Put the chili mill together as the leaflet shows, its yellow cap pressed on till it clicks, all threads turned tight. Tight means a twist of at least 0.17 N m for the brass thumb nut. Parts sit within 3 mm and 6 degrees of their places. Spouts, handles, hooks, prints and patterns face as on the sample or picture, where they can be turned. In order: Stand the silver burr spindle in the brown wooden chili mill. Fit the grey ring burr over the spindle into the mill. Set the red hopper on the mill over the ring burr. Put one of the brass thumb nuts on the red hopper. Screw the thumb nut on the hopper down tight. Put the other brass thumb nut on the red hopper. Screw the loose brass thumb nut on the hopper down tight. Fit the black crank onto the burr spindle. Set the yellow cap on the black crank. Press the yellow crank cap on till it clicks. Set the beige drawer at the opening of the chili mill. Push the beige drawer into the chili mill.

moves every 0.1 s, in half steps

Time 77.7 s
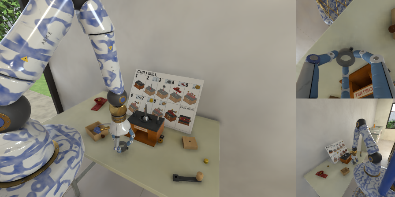C528 R477618363500600500515500599044t500470646i526515646m474515646e459477345

R519406525500512500500
R528406536500514502500
R536410547500514502500
R541420556500514500500
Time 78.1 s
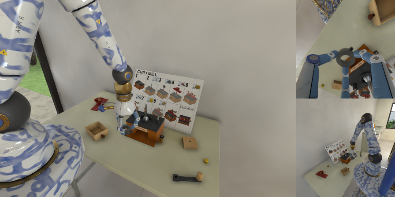C528 R483597370499600500524500597044t500470646i526515646m474515646e447468337

R545426562500516500500
R548428565500516500500
R550434567500516500500
R552438569502516500500
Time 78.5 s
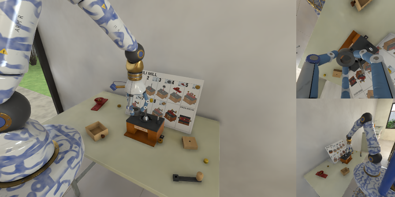C528 R493581384499600500536500593044t500470646i526515646m474515646e446469339

R552446569502514500500
R548458565500510500500
R536492551500508498500
R524526533
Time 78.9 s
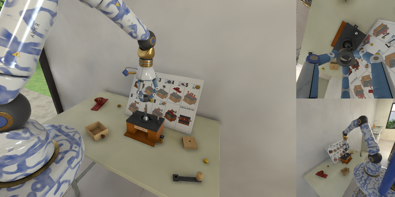C528 R502573398499600500544501590044t500470646i526515646m474515646e452473346

R512548516502502500500
R503556504
R500558498i483488492m519491492
R500556498500500498500
